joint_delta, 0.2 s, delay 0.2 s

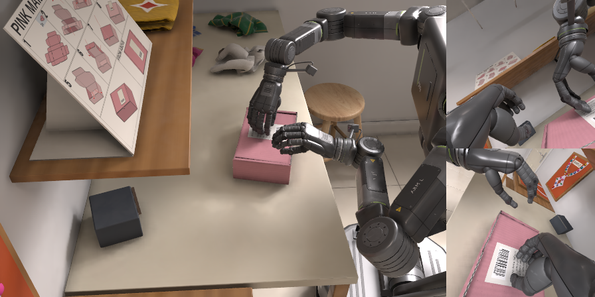R joints 77 32 -75 97 83 -61 -11, 484 -16 888, 0 0 -100, 30 95 0, 30, tips 15 24 124, 21 69 125, 4 69 125, -13 70 122, -27 72 109. L joints 53 47 -92 137 -50 -89 91, 444 124 944, 87 -3 -50, -50 2 -87, 30, tips 15 -24 125, 21 -69 126, 4 -69 126, -12 -70 122, -27 -72 109. Torso joints 251. Base. Camera 441 1062 1750, 13 -74 -66, -99 -15 -2

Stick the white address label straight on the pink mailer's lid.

R505507501523499493519494t501507499i500497500m500499500l500499500 L507546507509511527523501t500501500i500501500m500500500r500500500l500500500 T501 B500500500
